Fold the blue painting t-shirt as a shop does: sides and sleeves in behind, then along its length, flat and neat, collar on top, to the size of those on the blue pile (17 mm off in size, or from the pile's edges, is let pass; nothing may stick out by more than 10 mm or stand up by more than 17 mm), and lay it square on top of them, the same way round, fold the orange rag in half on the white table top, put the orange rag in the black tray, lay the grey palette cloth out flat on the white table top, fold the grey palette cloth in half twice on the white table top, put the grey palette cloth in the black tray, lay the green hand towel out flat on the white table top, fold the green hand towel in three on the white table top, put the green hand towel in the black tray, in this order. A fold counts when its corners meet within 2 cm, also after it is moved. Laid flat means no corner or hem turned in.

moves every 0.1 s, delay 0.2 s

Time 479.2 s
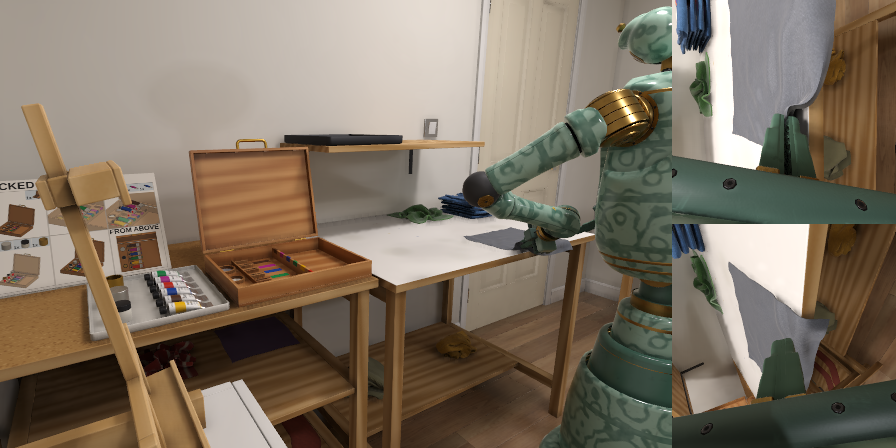C513 R709584594433555549544584468000e802521600 L654589572490554583506584446003e594534507

hold
R499499499505497496540
R499499498511493491540
R499500497513492489539
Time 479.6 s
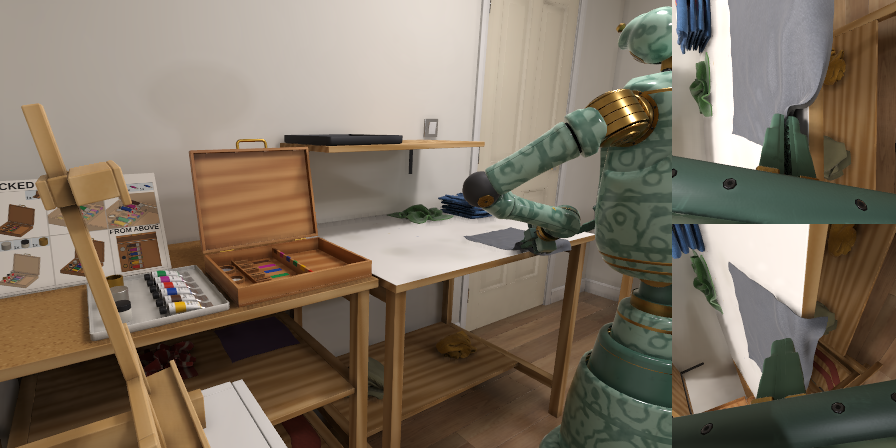C513 R709584594433555550545584469000e802521600 L654589572490554583506584446003e594534507

R499499497513492488500
R499499497513492488500e490504506
R499499497513492489500
R498499498513492489500
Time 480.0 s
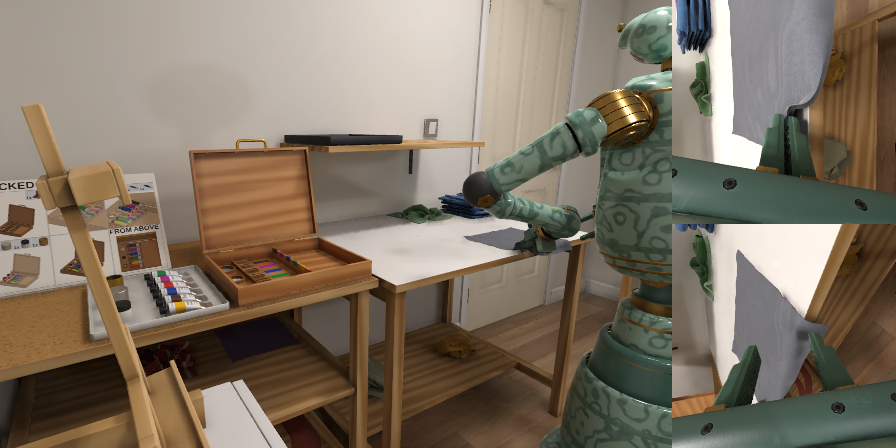C513 R709584593436556552561579491050e799523601 L654589572490554583506584446003e594534507

R499499498513492488500
R499499497513492489500
R499499497513492489500
R498500498513492489500
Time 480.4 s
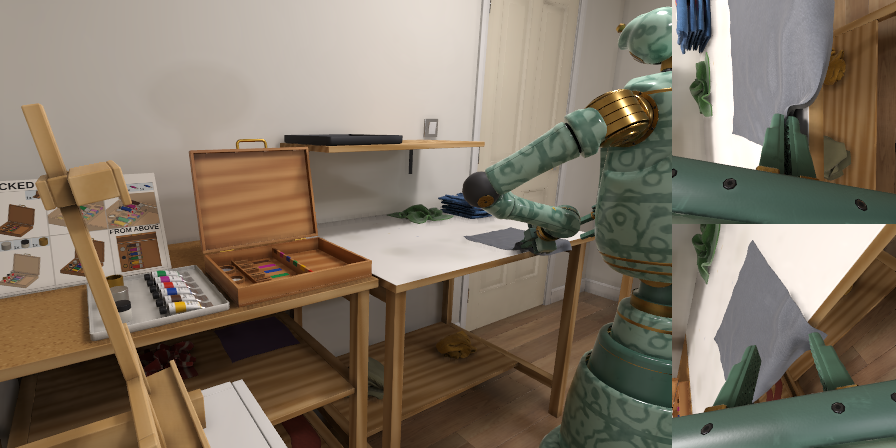C513 R708584592439556555573567513050e795525603 L654589572490554583506584446003e594534507

R499499498513492488500e488504504
R499499498513492488500
R499499498511493490500
R499499498507495494500
